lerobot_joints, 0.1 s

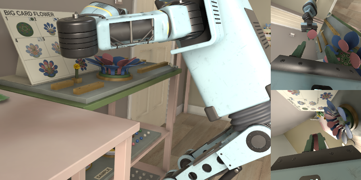R joints 92 65 -63 127 134 -24 51, 455 -97 1010, 21 97 -13, -27 -7 -96, 15. L joints 103 61 -70 142 -104 24 -73, 391 40 1024, 25 -94 -25, -15 21 -97, 66. Torso joints 343. Base. Camera -214 1119 1085, 44 -86 -25, -88 -47 5
{"right_j1.pos": 91.6, "right_j2.pos": 65.1, "right_j3.pos": -62.8, "right_j4.pos": 126.8, "right_j5.pos": 133.8, "right_j6.pos": -24.2, "right_j7.pos": 50.5, "right_grip.pos": 14, "left_j1.pos": 103.0, "left_j2.pos": 60.6, "left_j3.pos": -69.7, "left_j4.pos": 142.3, "left_j5.pos": -104.0, "left_j6.pos": 24.2, "left_j7.pos": -73.1, "left_grip.pos": 60, "t1.pos": 343.3, "forward.pos": 0.0, "left.pos": 0.0, "turn_left.pos": 0.0}

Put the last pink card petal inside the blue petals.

{"right_j1.pos": 87.7, "right_j2.pos": 64.1, "right_j3.pos": -59.9, "right_j4.pos": 126.4, "right_j5.pos": 137.2, "right_j6.pos": -23.6, "right_j7.pos": 46.9, "right_grip.pos": 11, "left_j1.pos": 96.0, "left_j2.pos": 56.8, "left_j3.pos": -66.6, "left_j4.pos": 141.9, "left_j5.pos": -115.1, "left_j6.pos": 21.1, "left_j7.pos": -61.9, "left_grip.pos": 60, "t1.pos": 343.3, "forward.pos": -0.1, "left.pos": -0.1, "turn_left.pos": 0.0}
